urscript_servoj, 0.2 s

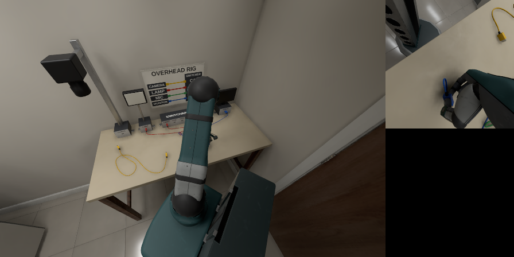R joints 71 35 120 17 -124, 175 -435 882, -32 -59 -74, 50 56 -66, 1, tips 18 34 107, 19 55 108, 6 45 63. Torso joints 677. Base. Head -59 47. Camera -18 104 1629, 36 -59 -73, -86 -52 0
servoj([1.2325, 0.6049, 2.0965, 0.2976, -2.1662])
rq_move(252)
set_thumb([0.018, 0.034, 0.107])
set_index([0.019, 0.055, 0.108])
set_middle([0.006, 0.045, 0.063])
set_torso([0.677])
set_base([0.000, 0.000, 0.0000])
set_head([-1.0269, 0.8137])

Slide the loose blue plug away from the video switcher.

servoj([1.2947, 0.6213, 2.0422, 0.3652, -2.2475])
rq_move(254)
set_thumb([0.020, 0.054, 0.094])
set_index([0.023, 0.038, 0.095])
set_middle([0.006, 0.046, 0.063])
set_base([0.000, 0.000, 0.0001])
